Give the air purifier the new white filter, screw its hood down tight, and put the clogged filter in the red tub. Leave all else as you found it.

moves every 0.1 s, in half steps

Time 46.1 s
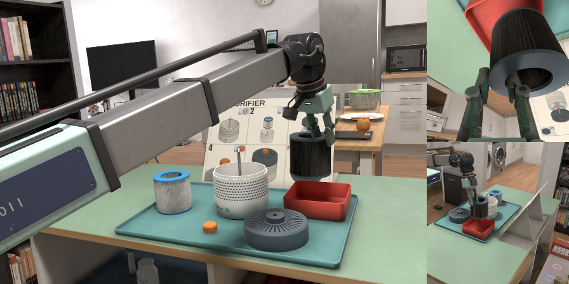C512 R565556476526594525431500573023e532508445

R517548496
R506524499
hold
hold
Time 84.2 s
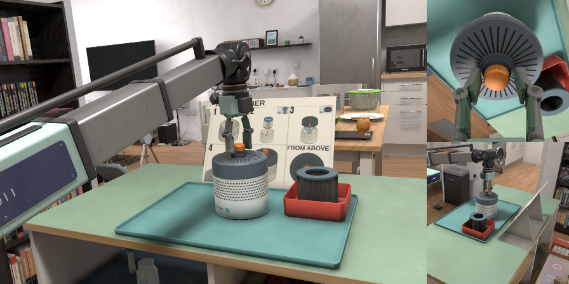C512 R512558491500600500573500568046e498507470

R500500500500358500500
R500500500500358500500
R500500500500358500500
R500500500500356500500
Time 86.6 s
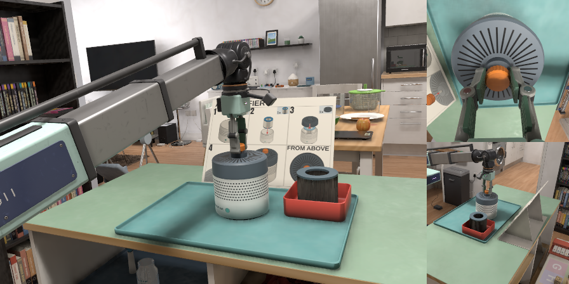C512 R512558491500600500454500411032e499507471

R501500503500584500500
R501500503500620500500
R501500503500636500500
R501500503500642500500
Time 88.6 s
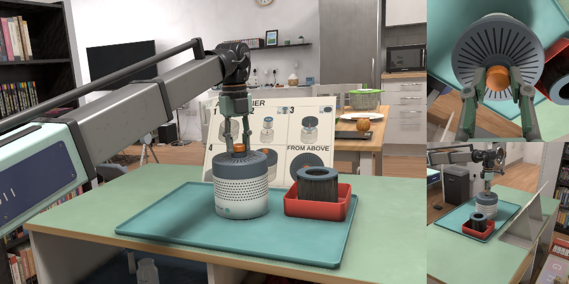C512 R512558491500600500597500524032e498507470

R503502499500642500500
R503502499500608500500
R503500499500562500500
hold
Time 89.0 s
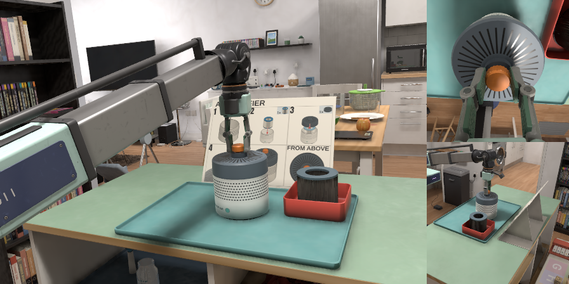C512 R512558491500600500595500468032e498507471

R503500499500508500500
hold
hold
R503500499500500500513
hold
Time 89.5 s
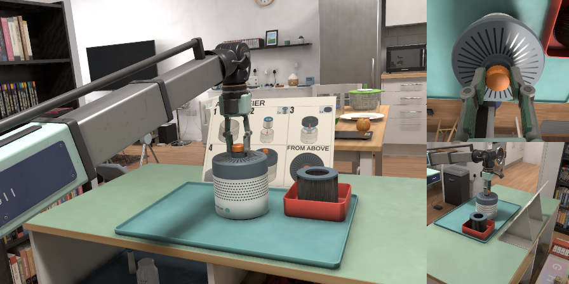C512 R512558491500600500594500466032e498507471

hold
R500500500
hold
hold
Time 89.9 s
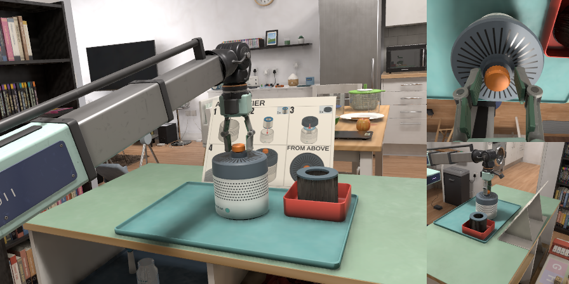C512 R512558491500600500594500466046e498507470

R500500500500484500500
R500500500500440500500
R500500500500398500500
R500500500500372500500
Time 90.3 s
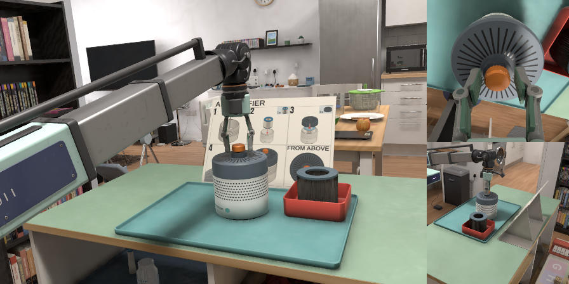C512 R512558491500600500600500503046e498507470

R500500500500362500500
R500500500500358500500
R500500500500358500500
R500500500500358500500
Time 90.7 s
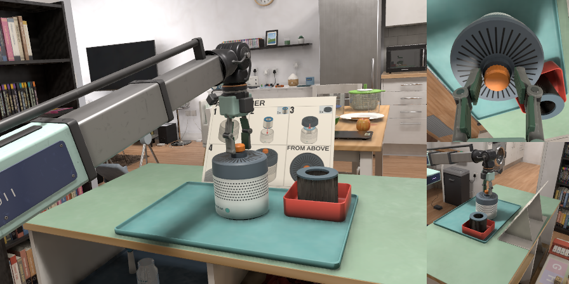C512 R512558491500600500566500575046e498507470

R500500500500358500500
R500500500500358500500
R500500500500358500500
R500500500500358500500
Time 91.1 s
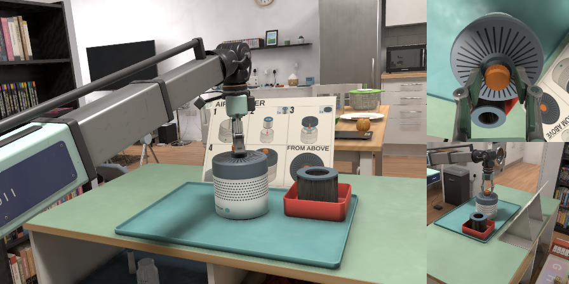C512 R512558491500600500488500599046e499507470

R500500500500356500500
R500500500500356500500
R500500500500358500500
R500500500500358500500
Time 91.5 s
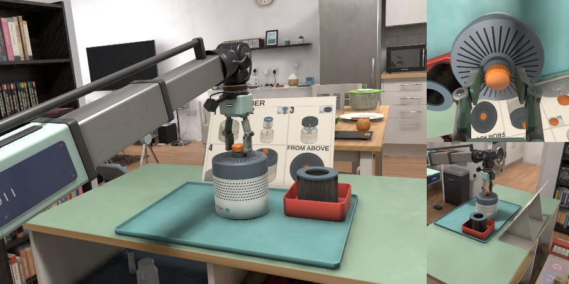C512 R512558491499600500418499558046e499507471

R500500500501358498500
R500500500501358498500
R500500500500358500500
R500500500500358500500
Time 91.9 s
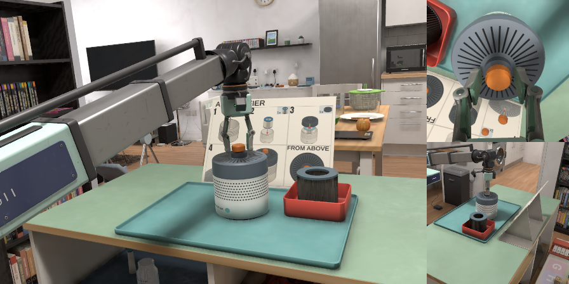C512 R512558491500600500402500478046e499507470

R500500500500358500500
R500500500500358500500
R500500500500374500500
R500500500500416500500
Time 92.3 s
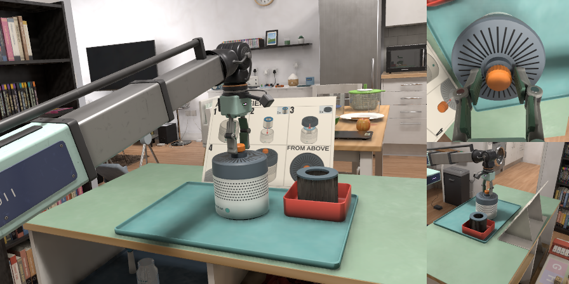C512 R512558491499600500446500416046e499507471

hold
hold
R500500500500498500460
R500500500500500500460
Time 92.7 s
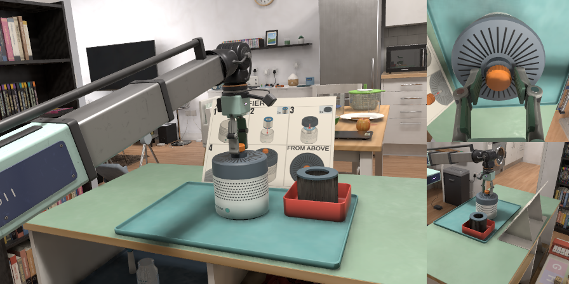C512 R512558491499600500456500410043e499507471

R500500500500500500460
R500500500500500500464
hold
hold
R502500501501518498500
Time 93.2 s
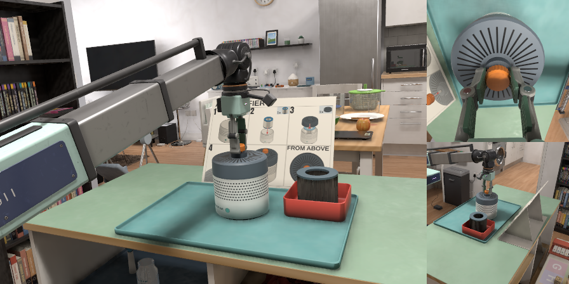C512 R512558491499600500455499411032e499507471

R502502501501560498500
R502502501500602500500
R502502501500630500500
R502502501500640500500
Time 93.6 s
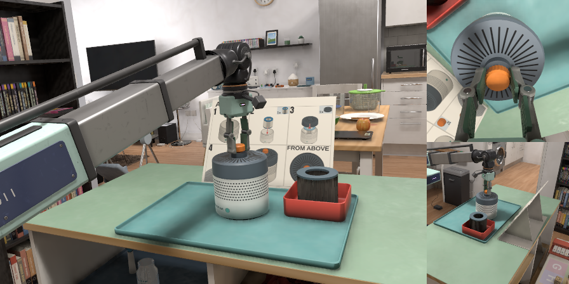C512 R512558491499600500414499449032e499507471

R502502501500642500500
R502502501500642500500
R502502501500642500500
R502502501500644500500
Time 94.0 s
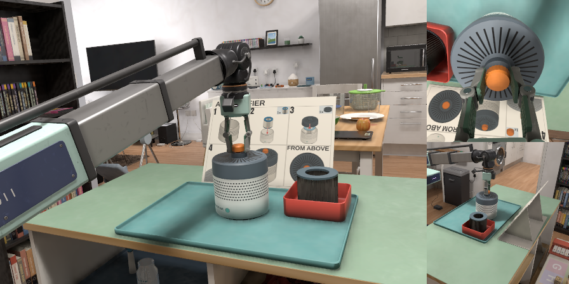C512 R512558491500600500404500529032e499507470

R502502501500644500500
R502502501500644500500
R502502501500644500500
R503502502500642500500
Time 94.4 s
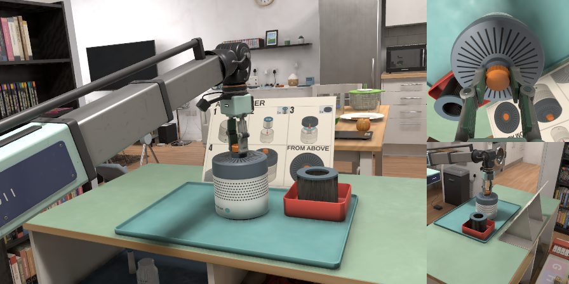C512 R512558491500600501458500591032e498507470

R503502502500642500500
R503502502500642500500
R502502501500644500500
R502504501500644500500
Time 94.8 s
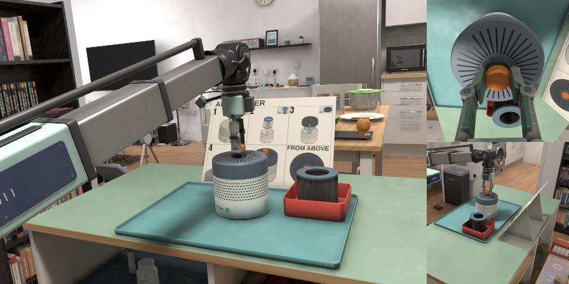C512 R512559491500600500539500592032e498507470

R502504501500644500500
R502504501500644500500
R502504501500644500500
R502504501500638500500
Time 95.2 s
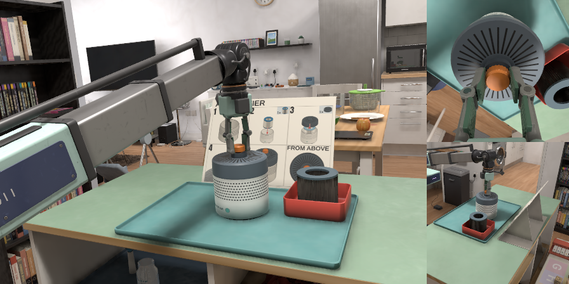C512 R512559491500600500594500533032e498507471

R503504499500624500500
R502504501500602500500
R502502501500564500500
R502502501500532500500
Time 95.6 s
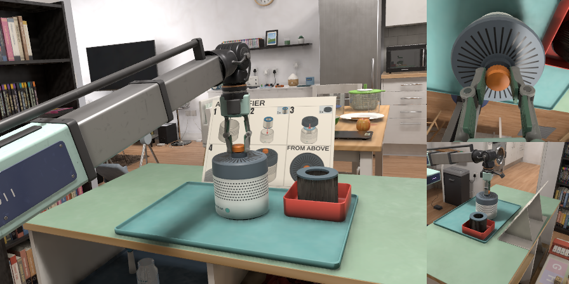C512 R512559491500600500598500482032e498507471

hold
hold
hold
R502502501500504500522
